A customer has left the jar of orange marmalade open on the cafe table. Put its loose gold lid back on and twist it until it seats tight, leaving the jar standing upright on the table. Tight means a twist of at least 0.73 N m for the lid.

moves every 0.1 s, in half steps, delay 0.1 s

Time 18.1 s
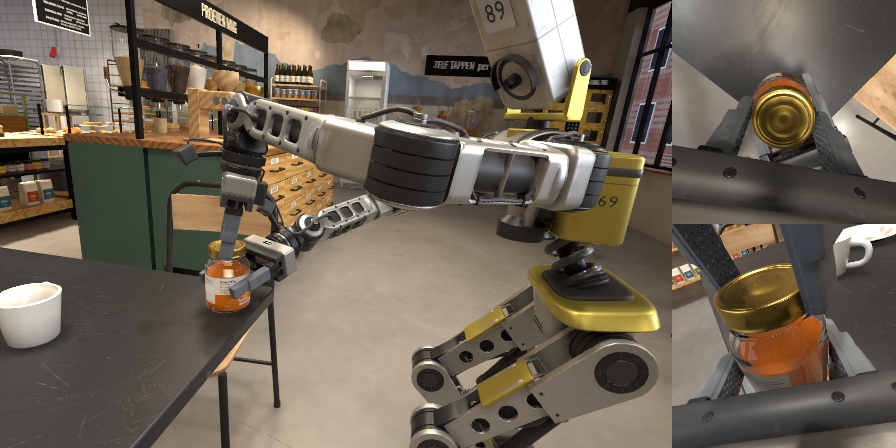C515 R453568385441522423421500561070e538545476 L455555390481598494472500596060e518511344

hold
hold
L500506500500516500500
L500506500500528500500
R506500502500494500490 L500508500500534500500
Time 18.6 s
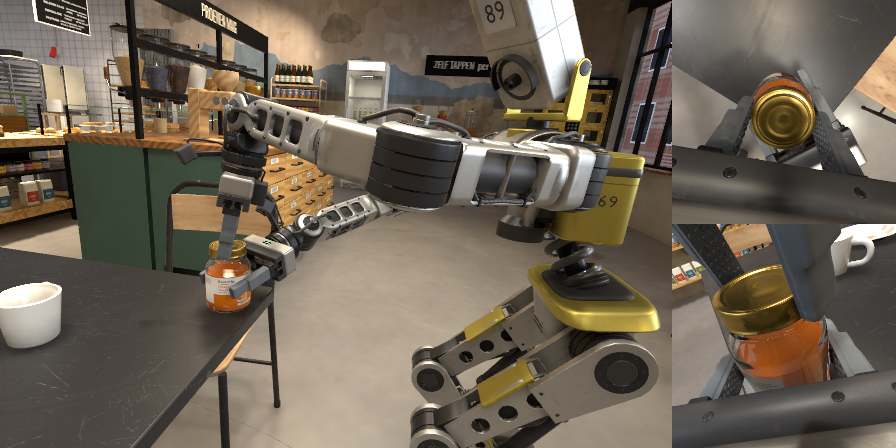C515 R453568385441522422420500561069e538545476 L455555390481598497484500599060e518511343

L500508500500536500500
L502508501501528498500
hold
hold
hold
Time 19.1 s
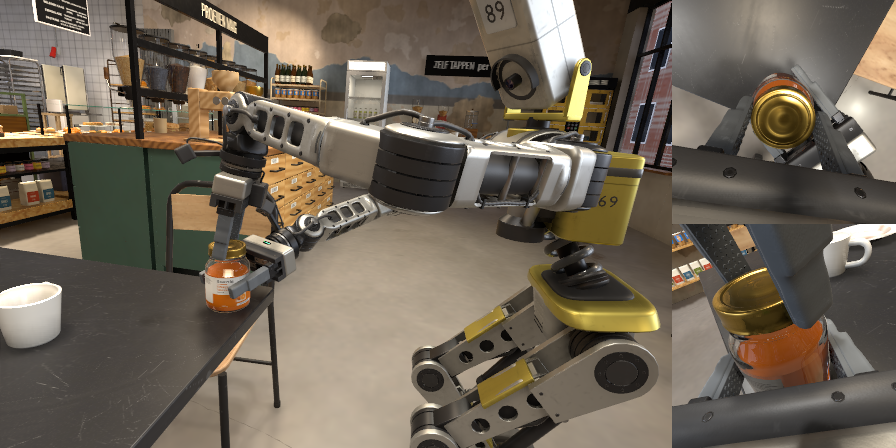C515 R453568385440522423421500561069e538544476 L455555390480598500500500600060e519512342

hold
hold
R507500503500492500535 L503508499501510498521
hold
hold
hold
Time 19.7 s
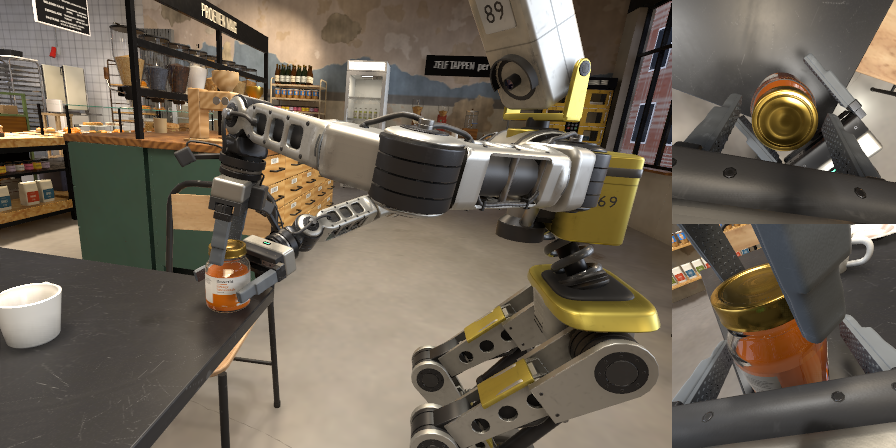C515 R453569386442522422420500560104e538545477 L456556390481598501503500600081e519512342

R509490510 L499498502500504506500
R520482525 L497498501501504520500
R534476541 L498496499502506529500
R540476552500498500500e469396585 L498496499503506531500
R542478559e484410575 L497498501503504531500
